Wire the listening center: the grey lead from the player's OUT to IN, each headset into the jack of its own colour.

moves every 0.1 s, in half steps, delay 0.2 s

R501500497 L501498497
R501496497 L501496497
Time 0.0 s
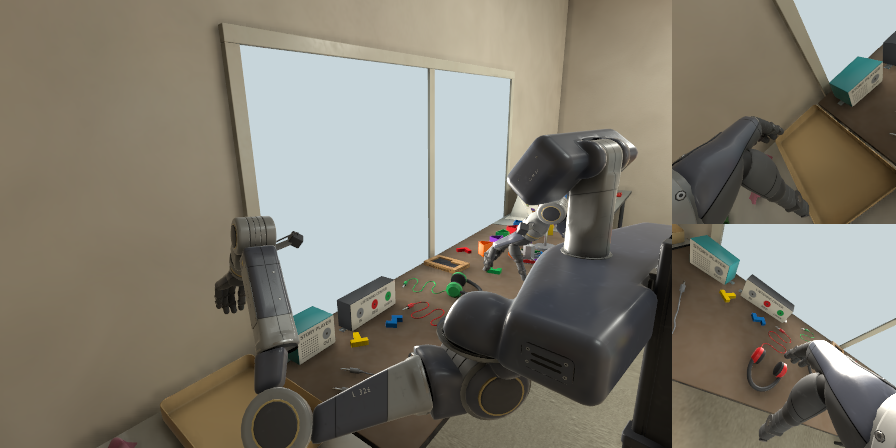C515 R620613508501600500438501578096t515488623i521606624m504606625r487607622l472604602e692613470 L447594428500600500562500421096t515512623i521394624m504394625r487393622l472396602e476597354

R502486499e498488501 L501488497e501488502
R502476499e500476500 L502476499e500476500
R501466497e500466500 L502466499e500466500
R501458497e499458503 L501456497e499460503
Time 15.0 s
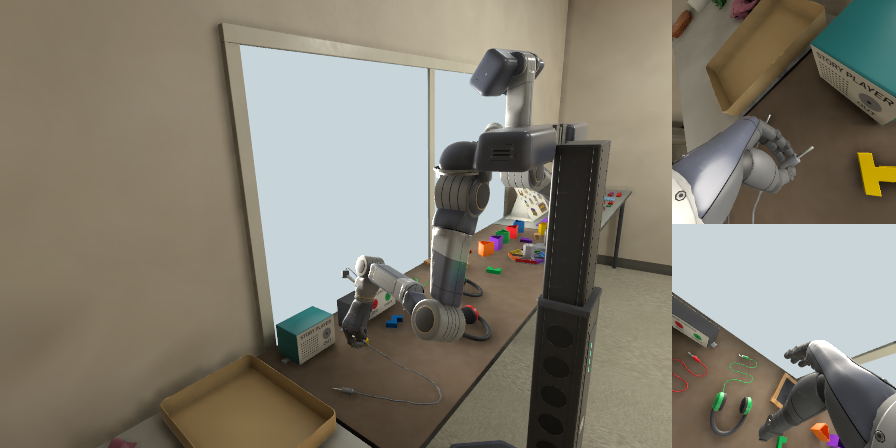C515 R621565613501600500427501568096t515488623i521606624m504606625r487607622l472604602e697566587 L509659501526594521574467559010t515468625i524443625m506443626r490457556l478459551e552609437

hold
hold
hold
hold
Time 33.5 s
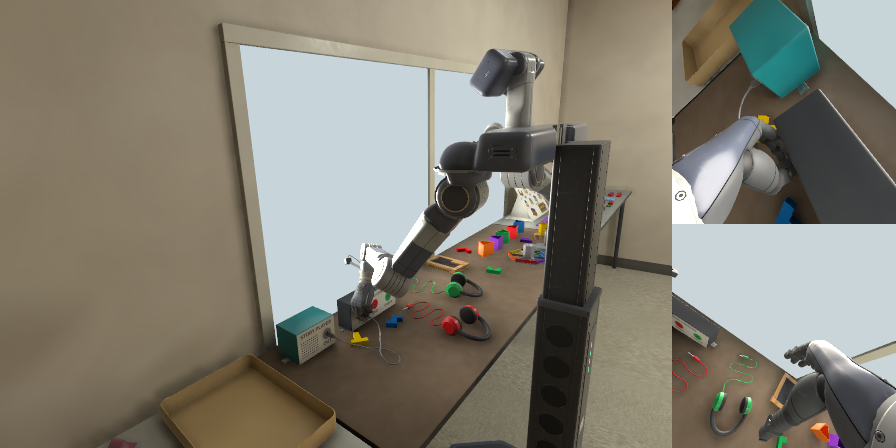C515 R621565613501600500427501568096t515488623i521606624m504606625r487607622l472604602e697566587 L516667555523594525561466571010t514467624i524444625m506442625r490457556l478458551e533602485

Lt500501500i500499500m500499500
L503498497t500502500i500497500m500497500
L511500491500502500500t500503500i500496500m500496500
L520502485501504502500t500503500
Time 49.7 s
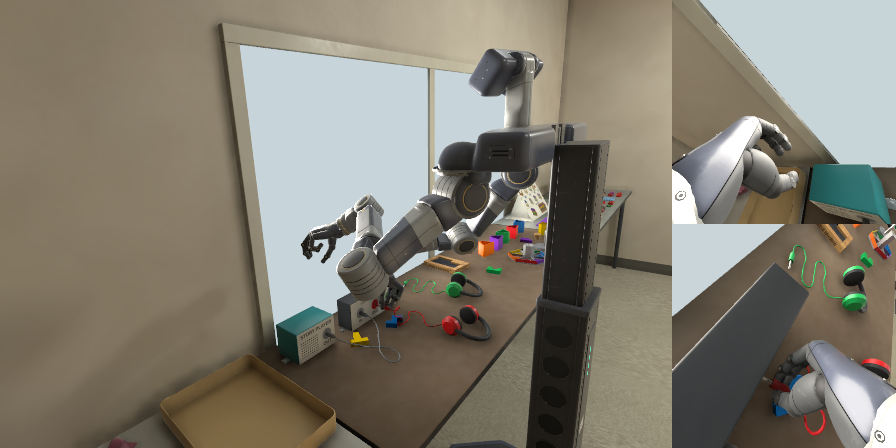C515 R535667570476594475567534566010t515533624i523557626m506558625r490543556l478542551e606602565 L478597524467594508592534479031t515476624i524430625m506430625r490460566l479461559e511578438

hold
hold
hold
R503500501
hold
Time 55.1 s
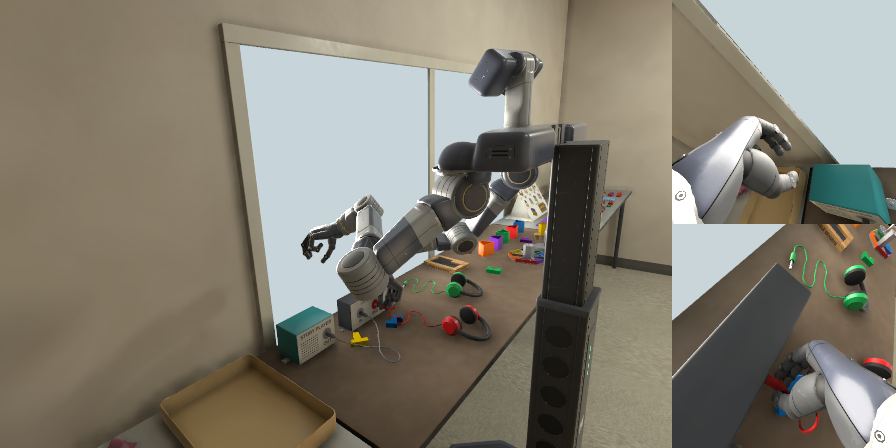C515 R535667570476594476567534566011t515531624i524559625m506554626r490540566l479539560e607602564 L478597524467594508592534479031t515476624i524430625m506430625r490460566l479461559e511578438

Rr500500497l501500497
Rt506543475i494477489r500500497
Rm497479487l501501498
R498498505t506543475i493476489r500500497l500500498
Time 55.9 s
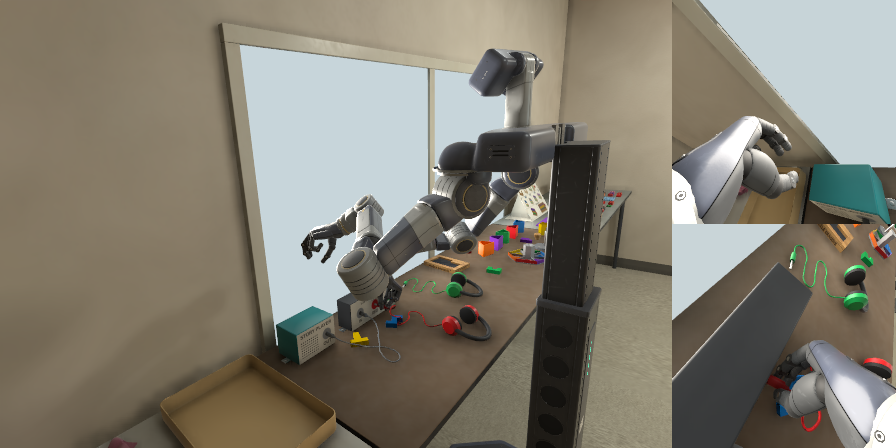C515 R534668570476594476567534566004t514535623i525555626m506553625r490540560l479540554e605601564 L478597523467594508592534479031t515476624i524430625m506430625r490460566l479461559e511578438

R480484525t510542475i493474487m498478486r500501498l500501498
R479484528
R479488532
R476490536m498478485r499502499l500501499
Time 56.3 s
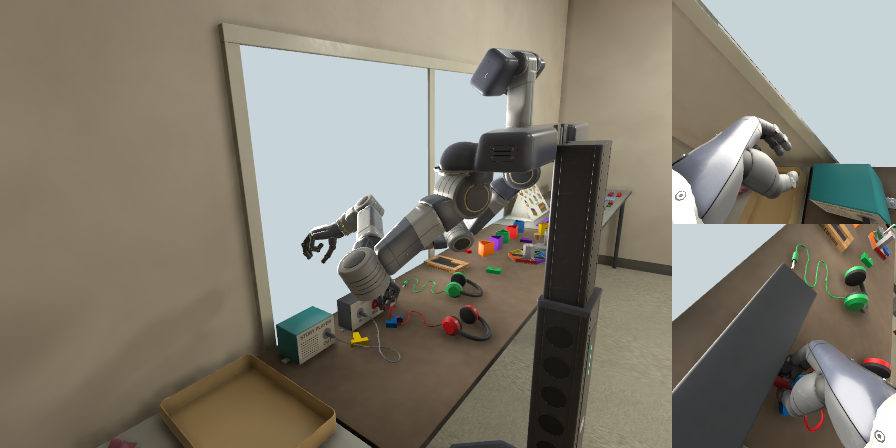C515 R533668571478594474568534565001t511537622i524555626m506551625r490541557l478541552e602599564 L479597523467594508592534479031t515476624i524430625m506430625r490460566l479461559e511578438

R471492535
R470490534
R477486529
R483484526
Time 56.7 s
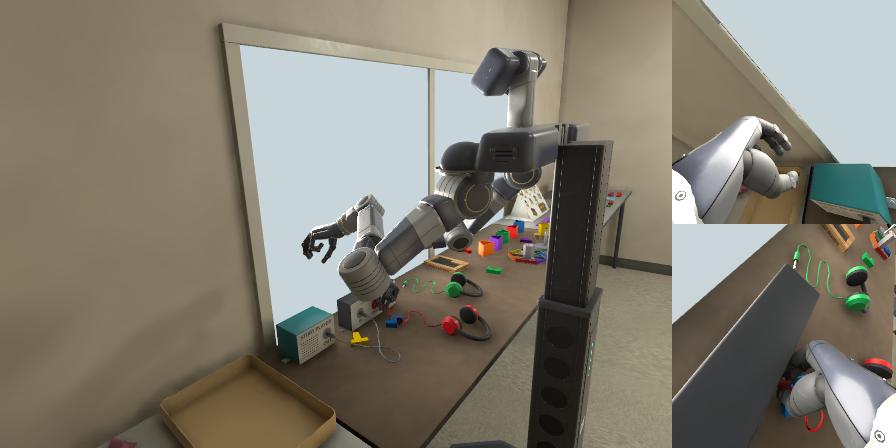C515 R531669572477594475568534565000t511537622i524554626m506549625r490543556l478542551e601598564 L479597523467594508592534479031t515476624i524430625m506430625r490460566l479461559e511578438

hold
hold
hold
hold
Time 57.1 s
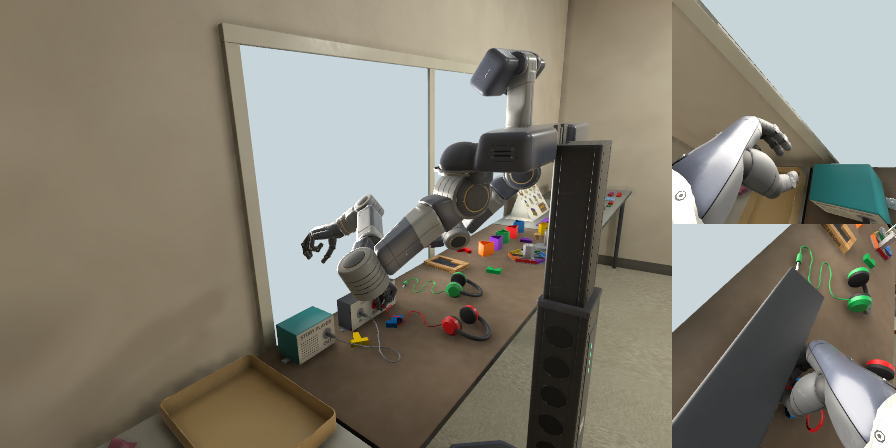C515 R530669572478594475568534565000t511538622i524554625m506549625r490543556l478542550e600597564 L479597523467594508592534479031t515476624i524430625m506430625r490460566l479461559e511578438

R494484517
R504486509
R510486504
R515486500e517508510
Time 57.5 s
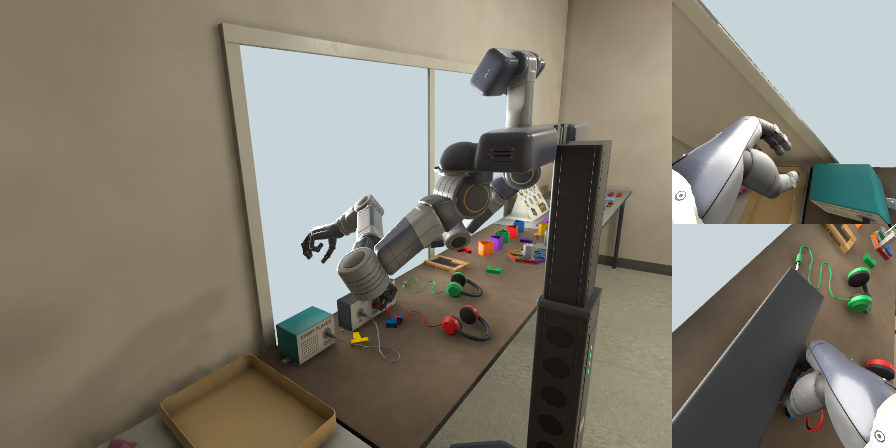C515 R531669572477594475568534565000t511538622i525554626m506549625r490543556l478542550e601598564 L478597523467594508592534479031t515476624i524430625m506430625r490460566l479461559e511578438

R515486500t509543475m498480486
hold
hold
hold
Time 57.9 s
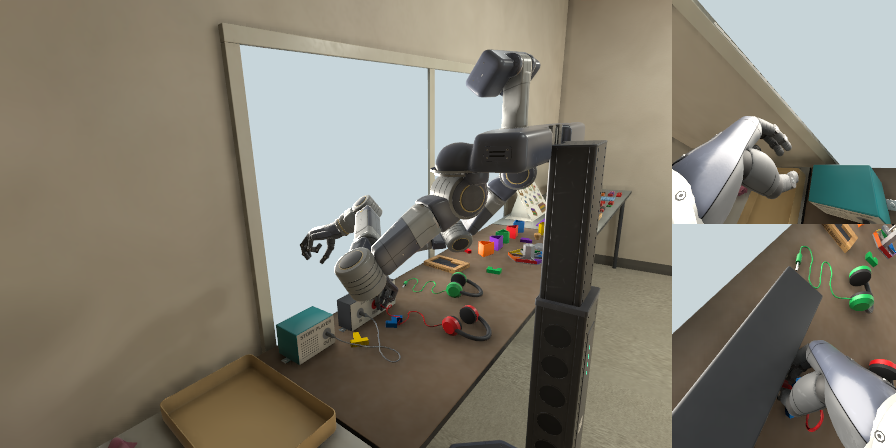C515 R531669572475594476567535566000t513538623i525554626m506549625r490543556l478542550e603600565 L477597524467594508592534479031t515476624i524430625m506430625r490460566l479461559e511578438

Rt508542475i493475488
R512488504t506531484i495483492m499488491r500499502l500499501
Rt503506497i498499497m500506498r500498506l501499503
R515486505t502488502i500513500m500516500r500499506l501498507
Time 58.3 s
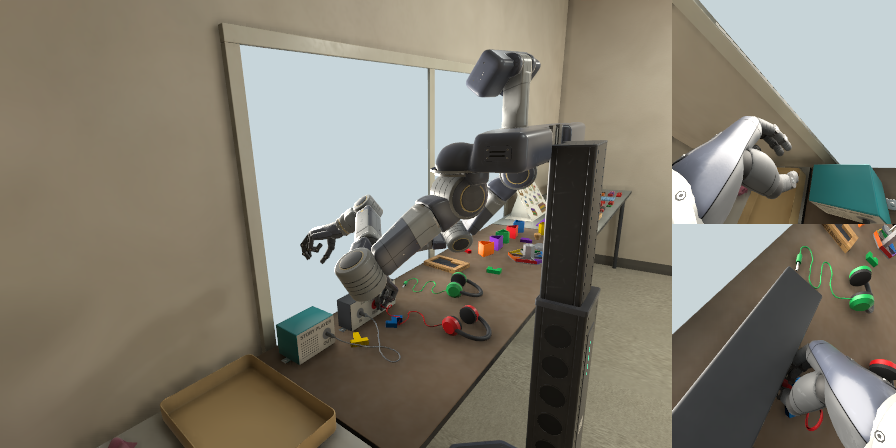C515 R531669572475594476567535566000t513538623i525555626m506549625r490543556l478542550e604600565 L478597524467594508592534479031t515476624i524430625m506430625r490460566l479461559e511578438

R523468508502498499500t501485501i499514499m501519500r500498507l501499505
R529452512502494499500t500487501i498513500m501516501r500499505
R540444518501484497500t500494500i499504500m500507501l500500502
R548438528503472497500t500499500m500501500r500500502
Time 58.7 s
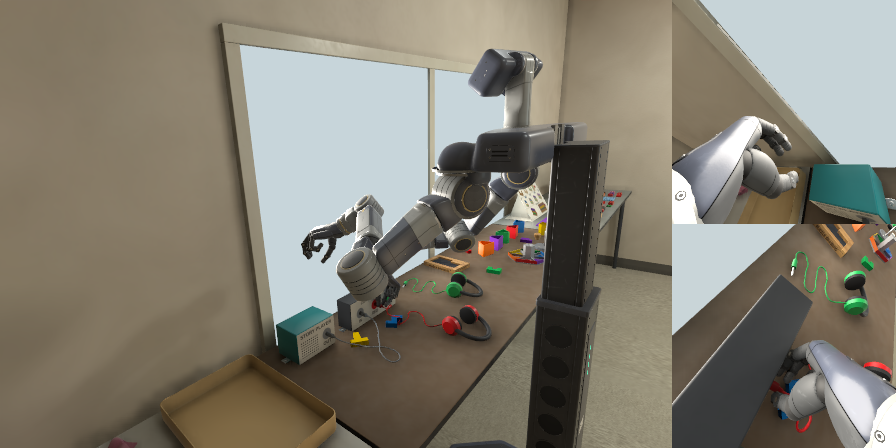C515 R534664573476594476566534567026t515526624i525568625m506567625r490540564l479540557e606601566 L479597524467594508592534479031t515476624i524430625m506430625r490460566l479461559e511578438

R551448529505466496500t500502500l500500502
R549464530507464495500i500499500
R543476532507464495500m500499500
R538482534506464498500l501499501e542504518
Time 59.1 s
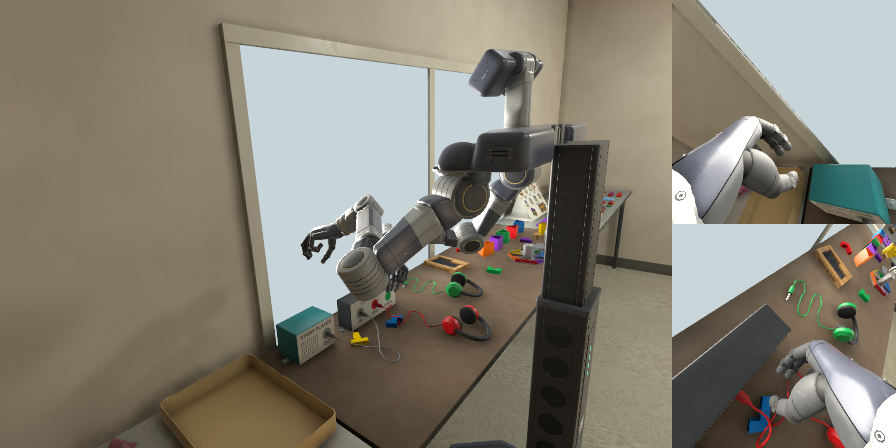C515 R545652580485596475549529582031t515524624i524570626m506570625r490540566l478540559e618605571 L478597524467594508592534479031t515476624i524430625m506430625r490460566l479461559e511578438

R535486538506462498500
R532490541507462497500
R531492544507464497500
R529492544506464500500
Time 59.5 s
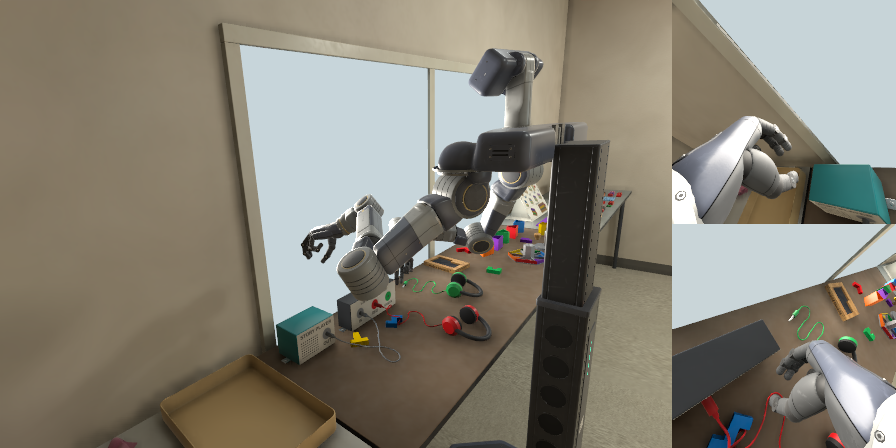C515 R553649589494597476524524594030t515524624i524569625m506569625r490540566l479539560e628606574 L478597524467594508592534479031t515476624i524430625m506430625r490460566l479461559e511578438

R529494544507464501500
R527496545509464501500e542502507
R525496546508464499500
R524496549506464500500
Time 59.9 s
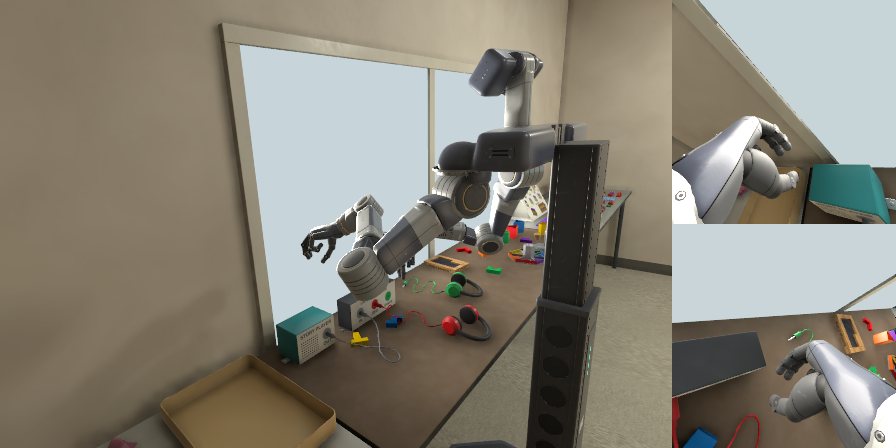C515 R558648598500598480500520598030t515524624i524569625m506569625r490540566l479539560e635608574 L478597524467594508592534479031t515476624i524430625m506430625r490460566l479461559e511578438

R524500549507464501500
R524504549508464503500
R523506551508464503500
R521508552508464503500e535494507
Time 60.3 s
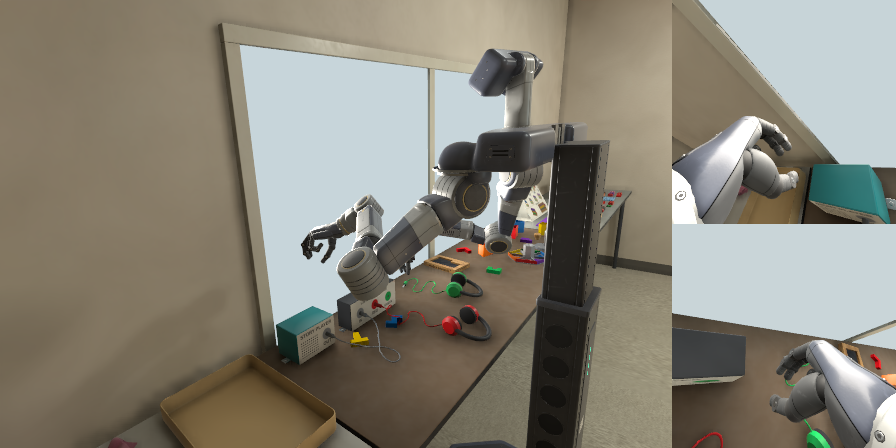C515 R564648611504599487470514594030t515524624i524569625m506569625r490540566l479539560e646608574 L478597524467594508592534479031t515476624i524430625m506430625r490460566l479461559e511578438

R518514555506464504500
R517518558506462504500
R515524559506462504500
R513528559506464504500
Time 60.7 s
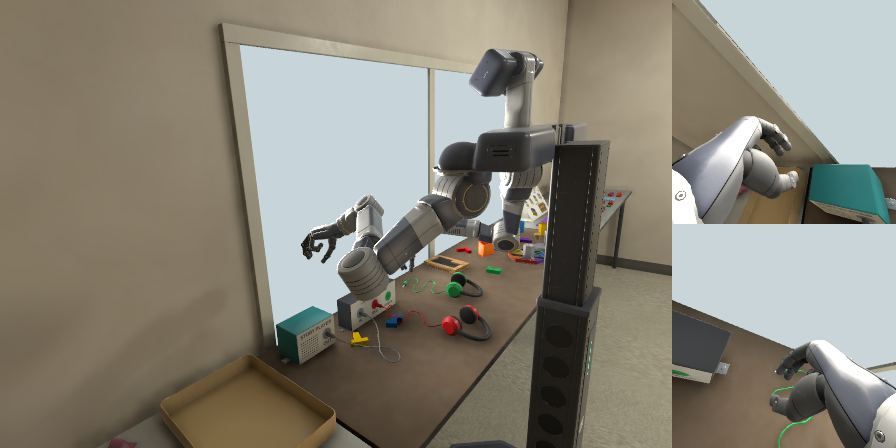C515 R567651622505600492447509584030t515524624i524569625m506569625r490540566l479539560e652607576 L478597524467594508592534479031t515476624i524430625m506430625r490460566l479461559e511578438

R511534560506464504500
R508538563505464507500
R506540562505468507500
R504538557505472507500
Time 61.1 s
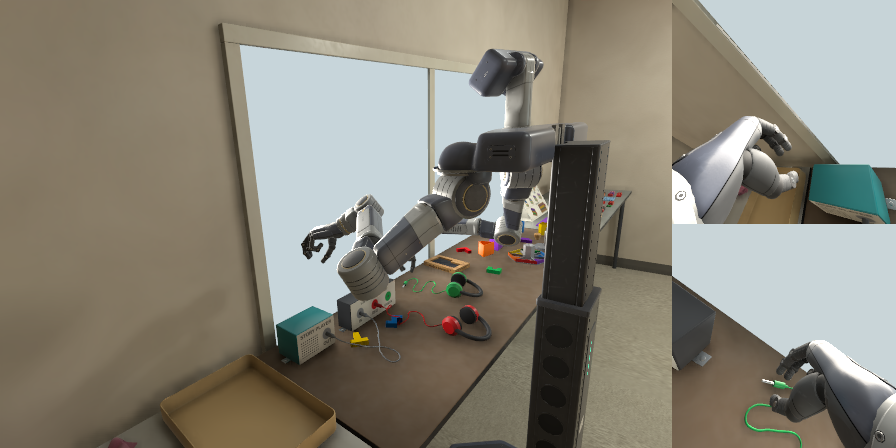C515 R569658635504600497425505566030t515524624i524569625m506569625r490540566l479539560e656603581 L478597524467594508592534479031t515476624i524430625m506430625r490460566l479461559e511578438

R502530542504478505500
R502518527503486503500
R500508511
hold
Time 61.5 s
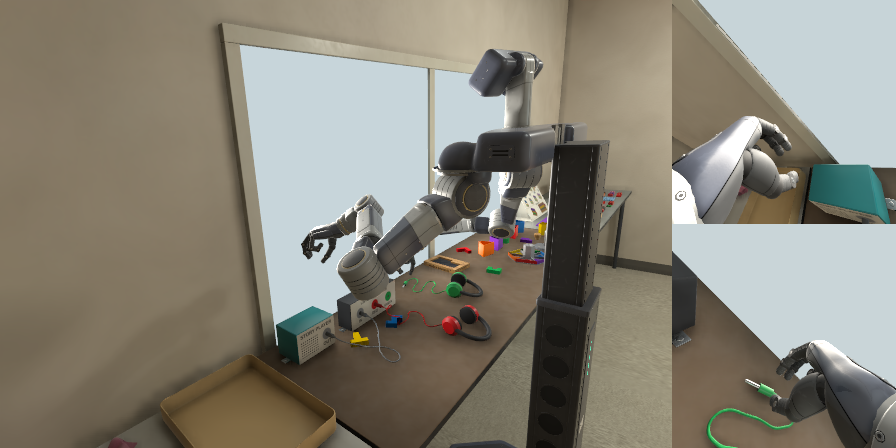C515 R569666648500600500413500550030t515524624i524569625m506569625r490540566l479539560e653597589 L478597524467594508592534479031t515476624i524430625m506430625r490460566l479461559e511578438

hold
hold
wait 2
R500498496
R500498494
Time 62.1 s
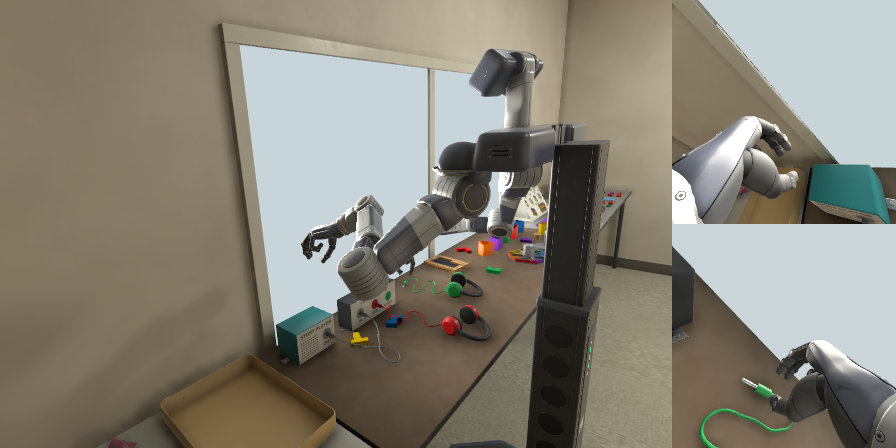C515 R569666648500600500413500549030t515524624i524569625m506569625r490540566l479539560e652597589 L478597524467594508592534479031t515476624i524430625m506430625r490460566l479461559e511578438

hold
hold
hold
R501508497500498500500
R501518497500496500500
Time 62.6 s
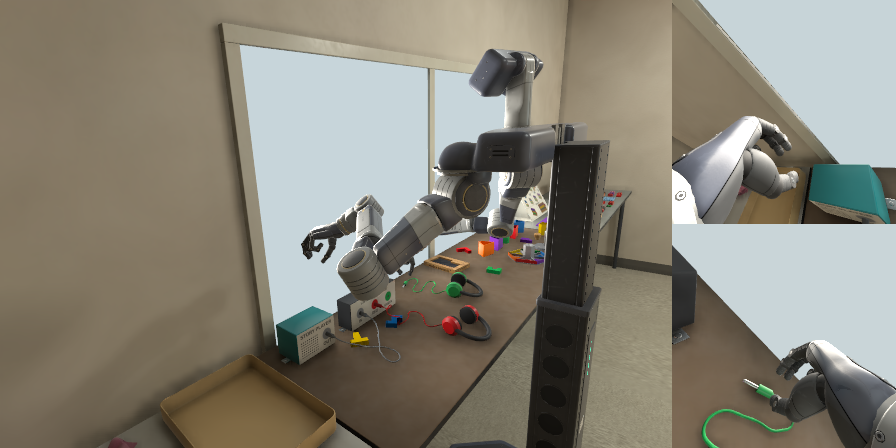C515 R569666647500600500413500549030t515524624i524569625m506569625r490540566l479539560e652598589 L478597524467594508592534479031t515476624i524430625m506430625r490460566l479461559e511578438

R501530497500496500500
R501538497500496500500e483498505
R501538497
R501532497
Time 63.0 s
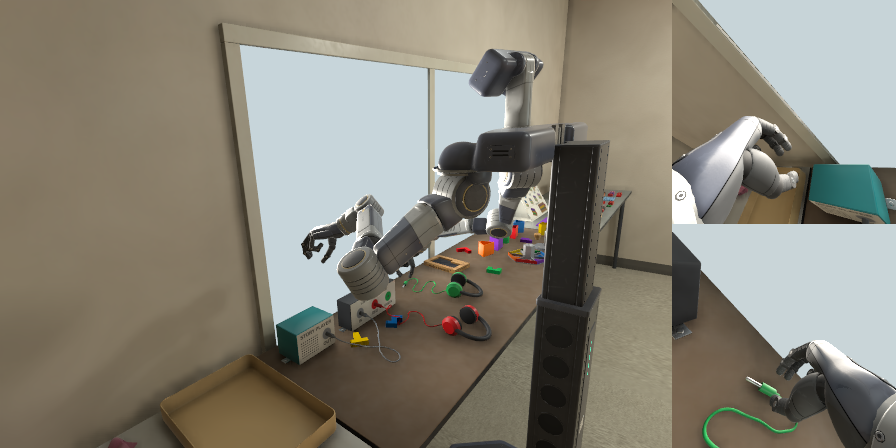C515 R569670647500600500412500547030t515524624i524569625m506569625r490540566l479539560e651598589 L478597524467594508592534479031t515476624i524430625m506430625r490460566l479461559e511578438

R501524497
R502514499
hold
R501502497
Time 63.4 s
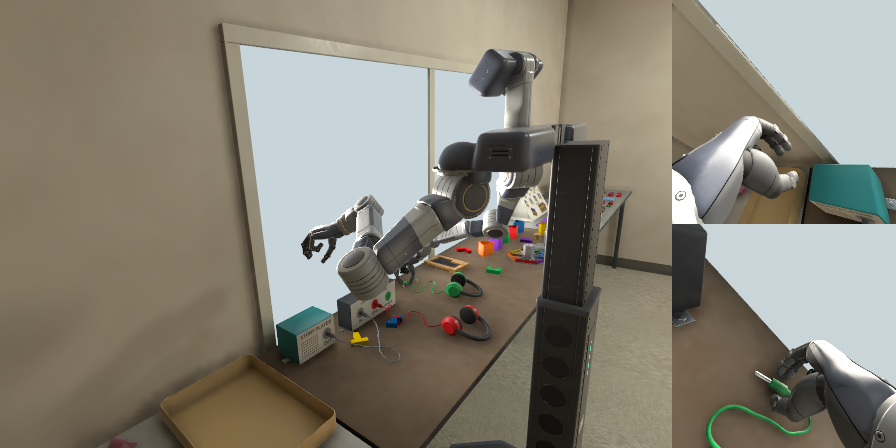C515 R569678647500600500411500546030t515524624i524569625m506569625r490540566l479539560e647598589 L478597524467594508592534479031t515476624i524430625m506430625r490460566l479461559e511578438

hold
hold
Rt500504500i500495500m500496500
Rt500505500m500495500
Rt500506500i500494500m500495500
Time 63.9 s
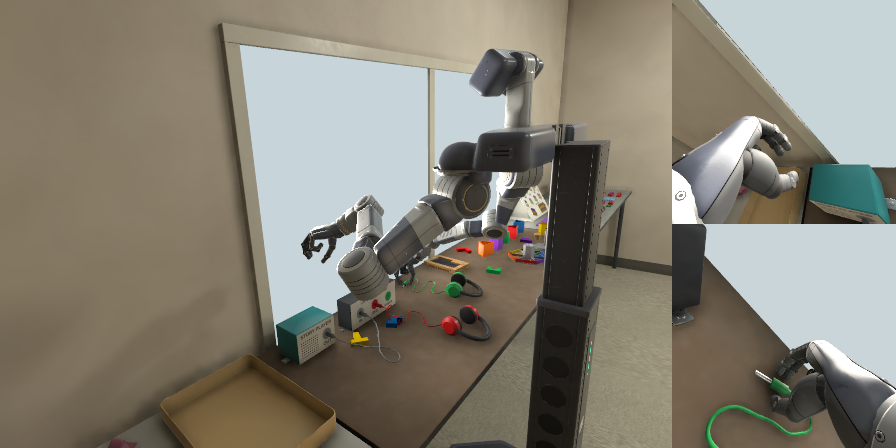C515 R569678647500600500412500547030t515524624i524569625m506569625r490540566l479539560e646598589 L478597524467594508592534479031t515476624i524430625m506430625r490460566l479461559e511578438

Rt500506500i500494500m500495500
Rt500506500i500494500m500495500
Rt500507499i500494500m500495500
Rt500508499i500494500m500495500
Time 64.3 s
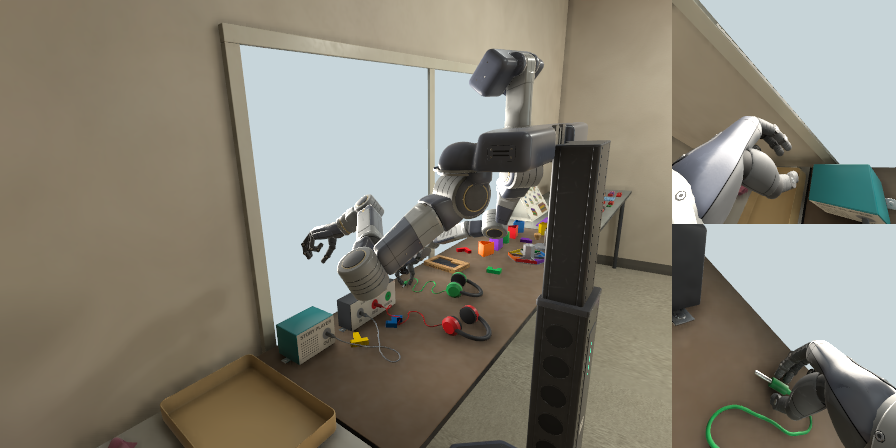C515 R569678647500600500412500547021t515527625i524562626m506563625r490540566l479539560e646598589 L478597524467594508592534479031t515476624i524430625m506430625r490460566l479461559e511578438

Rt500507499i500494499m500495500
Rt500502499i499498499m500499499
Rt501509497i499496498m500497498r500500499l500501499
Rt501516495i498493497m499495497r500500497l500500497
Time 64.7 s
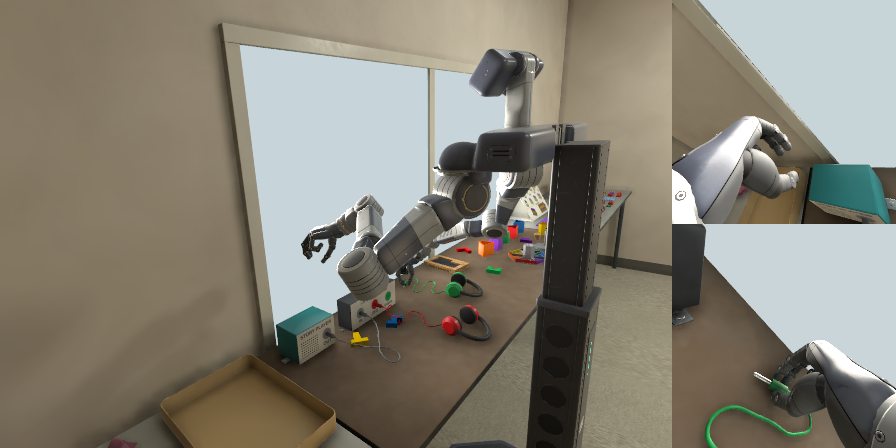C515 R568678647500600500412500547011t515530625i525556626m507558626r490540566l479539560e646598589 L478597524467594508592534479031t515476624i524430625m506430625r490460566l479461559e511578438

Rt502520494i498491497m499493497
Rr500500497l501500497
Rr500500497
Rr500500497l501501498
